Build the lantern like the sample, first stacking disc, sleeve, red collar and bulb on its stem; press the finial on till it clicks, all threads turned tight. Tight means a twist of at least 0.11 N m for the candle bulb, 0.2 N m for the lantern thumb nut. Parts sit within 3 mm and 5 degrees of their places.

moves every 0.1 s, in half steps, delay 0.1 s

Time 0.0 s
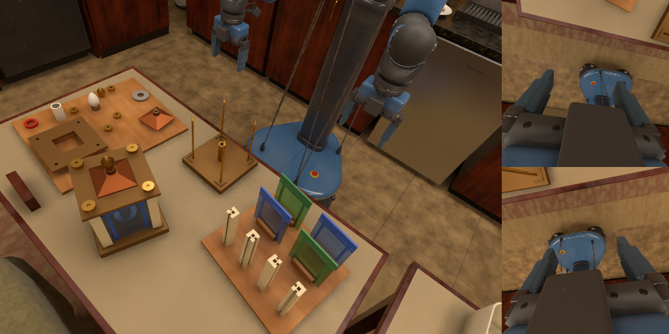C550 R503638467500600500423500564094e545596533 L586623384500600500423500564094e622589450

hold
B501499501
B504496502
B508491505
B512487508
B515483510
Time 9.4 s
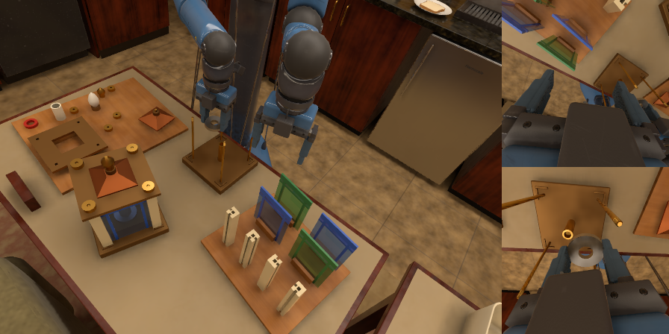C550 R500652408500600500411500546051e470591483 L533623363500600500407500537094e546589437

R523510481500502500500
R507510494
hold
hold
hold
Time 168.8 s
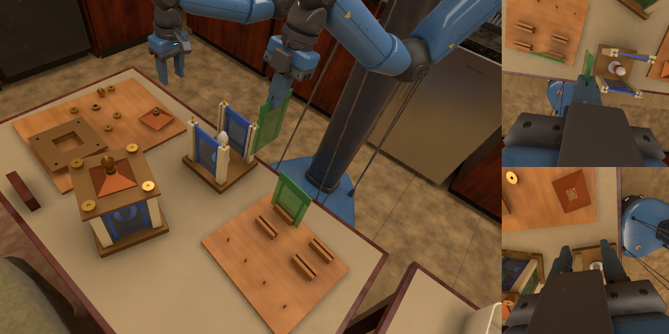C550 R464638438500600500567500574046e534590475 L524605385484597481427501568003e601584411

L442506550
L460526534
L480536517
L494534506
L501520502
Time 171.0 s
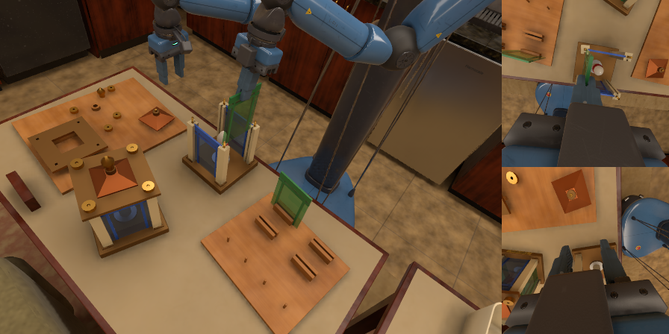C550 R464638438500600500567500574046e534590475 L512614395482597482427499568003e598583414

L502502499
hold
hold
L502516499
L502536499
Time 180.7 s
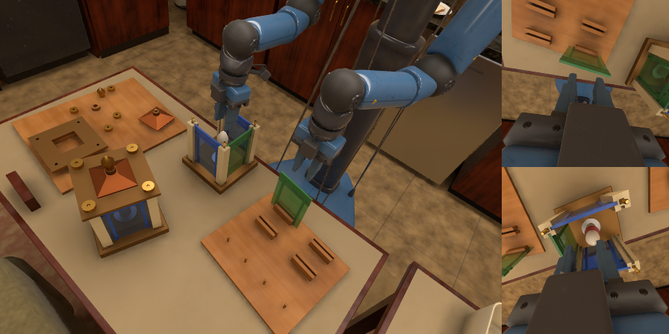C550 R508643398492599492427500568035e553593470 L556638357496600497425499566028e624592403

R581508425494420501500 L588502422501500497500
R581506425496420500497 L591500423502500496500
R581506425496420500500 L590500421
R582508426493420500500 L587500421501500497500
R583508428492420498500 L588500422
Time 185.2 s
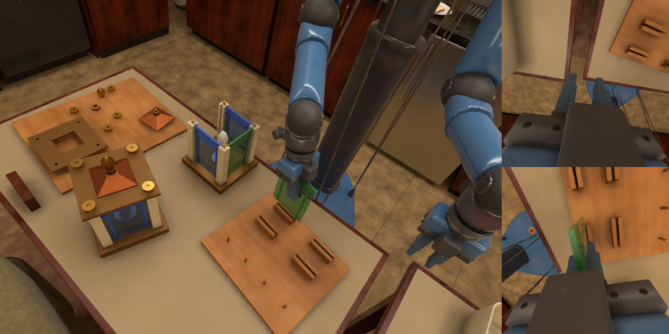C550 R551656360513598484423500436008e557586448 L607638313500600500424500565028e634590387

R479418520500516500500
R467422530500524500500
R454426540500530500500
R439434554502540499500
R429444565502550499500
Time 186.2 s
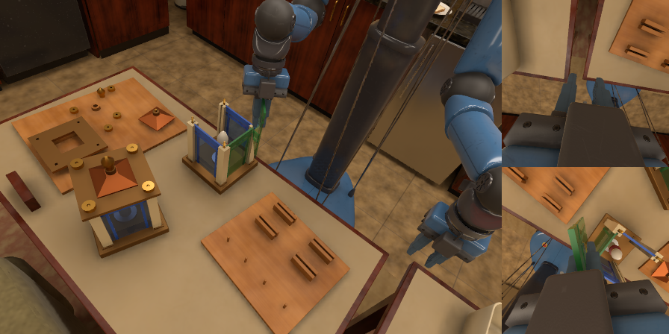C550 R519624390499598479400500507008e554593469 L607638313500600500424500565028e634590387

R417464575500558500500
R417464575501556502500
R420468573501556502500
R429488565500550500500
R441510553500540500500
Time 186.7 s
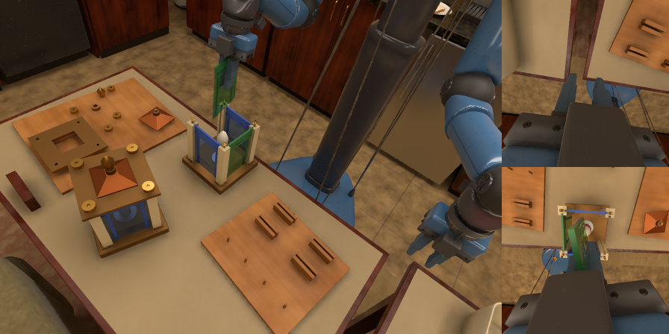C550 R498616409489598482417501556008e551594474 L607638313500600500424500565028e634590387

R459532537501528502500
R476546522501516502500
R488548512500508500500
R496538505500504500500
R501520502
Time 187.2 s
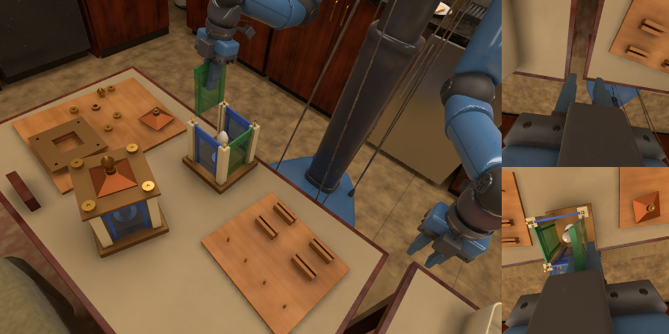C550 R491626415486598484426500568008e553595478 L607638313500600500424500565028e634590387

R500506500
hold
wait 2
R500500500
R501504497500498500500
R501508497
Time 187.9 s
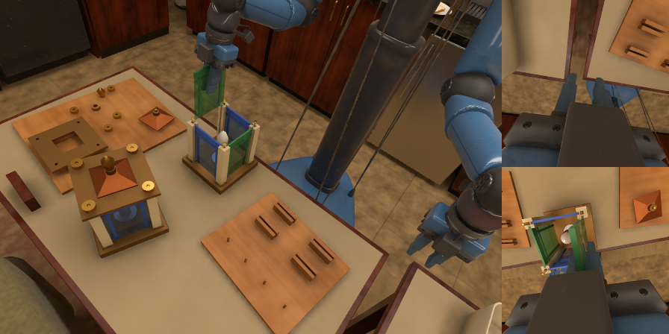C550 R491628415486598485426500567008e553595478 L607638313500600500424500565028e634590387

R500508500
R501510502
hold
R500502500
hold
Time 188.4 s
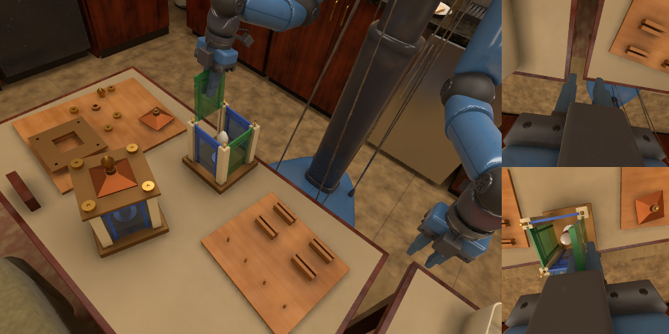C550 R491630415486598485426500567008e553595479 L607638313500600500424500565028e634590387

hold
R500516500
R501536502
R501554502
R501566502
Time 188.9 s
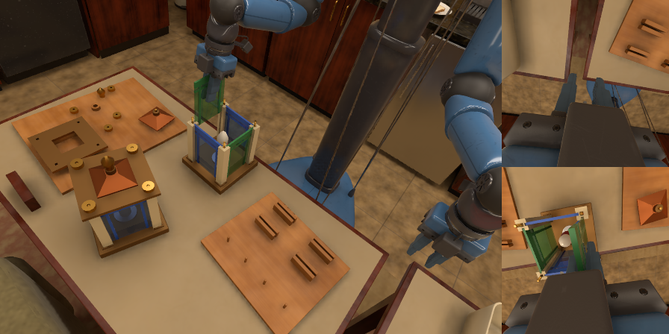C550 R491637415486598485426500567008e554595480 L607638313500600500424500565028e634590387

R501570502
R500570500
R500570500
R501570502
R501560502
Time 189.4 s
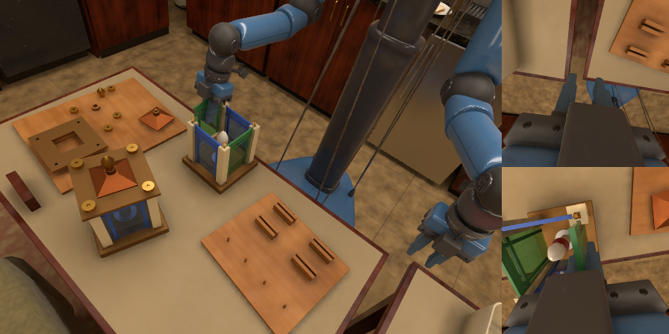C550 R491657415486598485426500567008e555595481 L607638313500600500424500565028e634590387

R500548500
R500534500
R500522500
R500510500
hold
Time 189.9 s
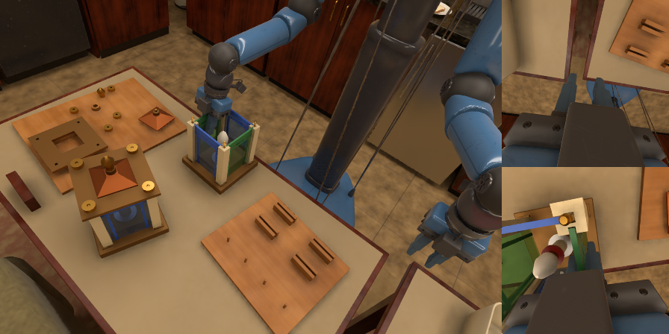C550 R491666415486598484426500567008e555595480 L607638313500600500424500565028e634590387

hold
R501498502500500500521
hold
hold
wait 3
R502496499
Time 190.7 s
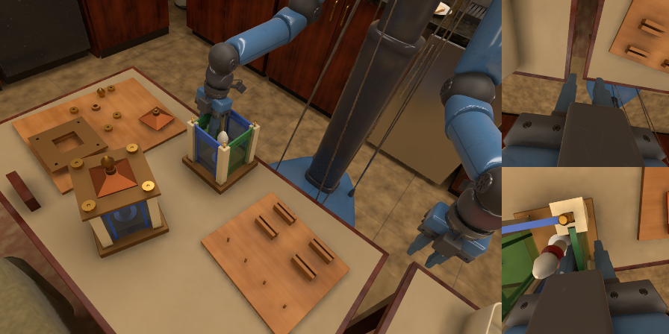C550 R491666415486598484426500567029e555595480 L607638313500600500424500565028e634590387

R502478499
R500456500
R500434500
R500418500
R500412500
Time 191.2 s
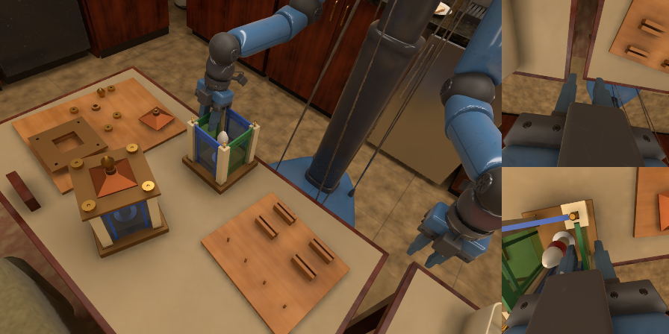C550 R491652415486598484426500567029e556596481 L607638313500600500424500565028e634590387

R500414500
R500432500
R500452500
R498476501
hold
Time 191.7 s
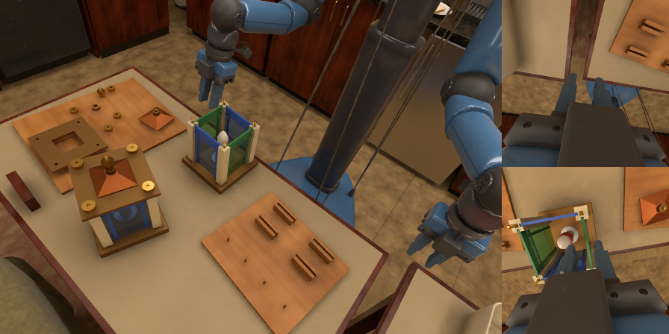C550 R491636415486598484426500567029e554595480 L607638313500600500424500565028e634590387

R500500500
hold
hold
B500495503
B502486507
B504475512
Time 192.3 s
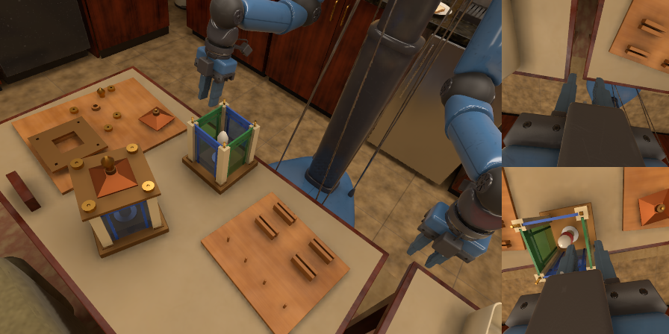C550 R491636414486598484425500566029e552595481 L607638314499600500424500565028e633590389

B507466517
B508457521
B510450525
B511443528
B512440530
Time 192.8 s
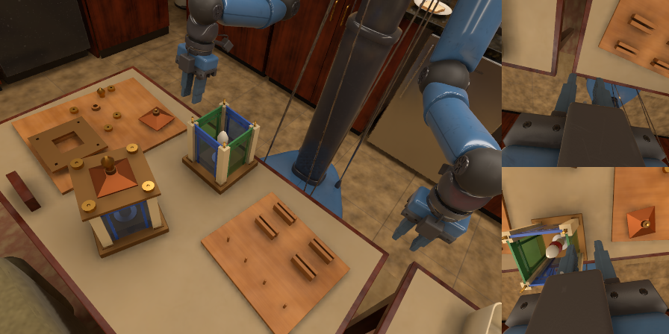C550 R475636416487598483420500560029e530595487 L599638325500600500419500559028e618590403

B513437532
B513436533
B513434534
B513436532
B513440530
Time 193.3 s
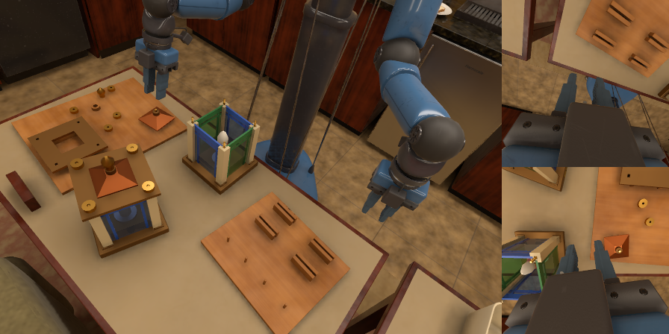C550 R451636416489598482413500550029e496595493 L585638340500600500412500548028e594590420

B511444528
B510450526
B508457522
B507465518
B504474513
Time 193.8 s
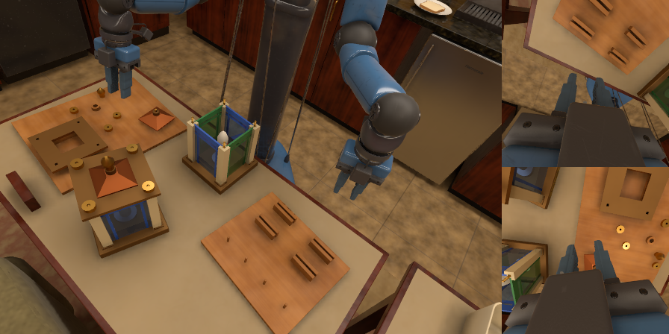C550 R432636413492598481409500541029e471595494 L572638351500600500408500540028e575590431

B503484508
hold
hold
hold
hold
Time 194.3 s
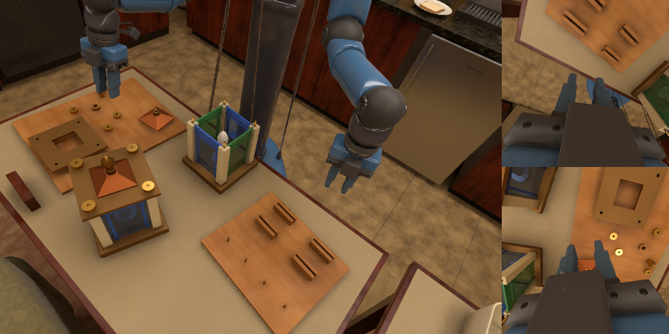C550 R429636412492598481408500540029e467595494 L571638353500600500407500538028e573590432

hold
hold
R486514503502490500503 B500500500
R481530504504476499509
R470548505506462499500
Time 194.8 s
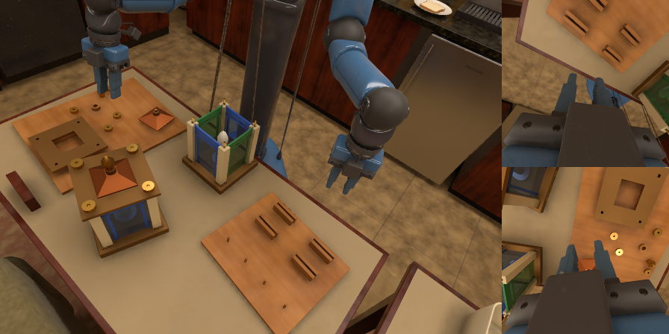C550 R426640413494598482405500532029e467595494 L570638353500600500407500538028e573590432

R461564507510448498518
R447580512512436499500
R438592514513428501513
R434596515513424503500
R434592515513424505506
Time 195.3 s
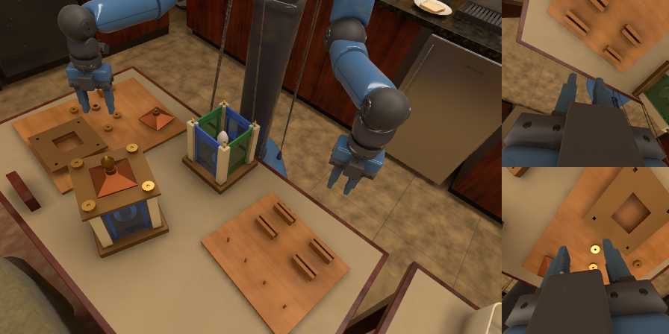C550 R412662416503600492404500471056e457592485 L571638353500600500407500538028e573590432

R442580513512434506500
R453566509508446506500
R467548508505460505500
R479530505503474503500
R488512503501488504500
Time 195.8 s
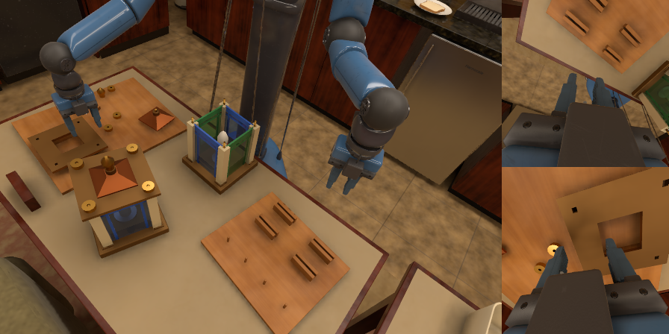C550 R401678418501600500426501433062e446585474 L571638353500600500407500538028e573590432

R496502501500496502503
hold
hold
hold
hold
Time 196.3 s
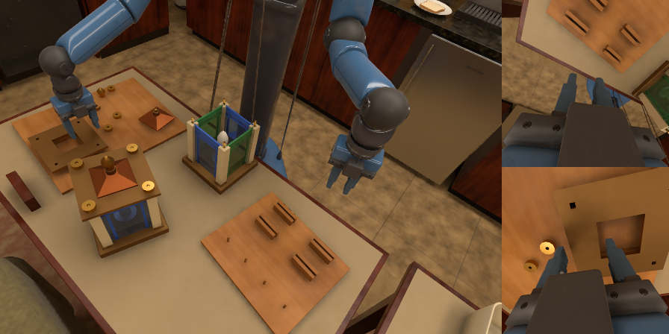C550 R400679419500600500428500431065e446585474 L571638353500600500407500538028e573590432

hold
hold
R504512499
R507526496
R505530497
R502524498
